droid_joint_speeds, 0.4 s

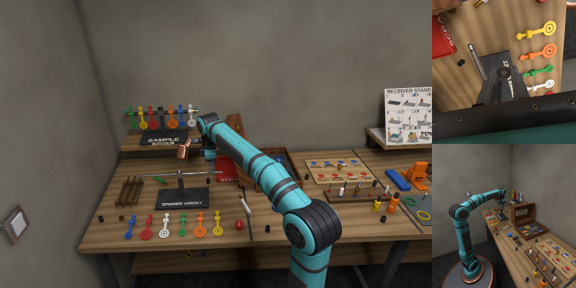R joints 0 -1 88 0 93 -60, 642 -4 224, 0 0 -100, -86 50 0, 23. Base. Camera -215 454 939, 74 -42 -52, -51 -86 -4

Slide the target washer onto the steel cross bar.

[-0.26, 0.28, -0.40, 0.00, 0.12, 0.26, 1.00, 0.000, 0.000, 0.000]
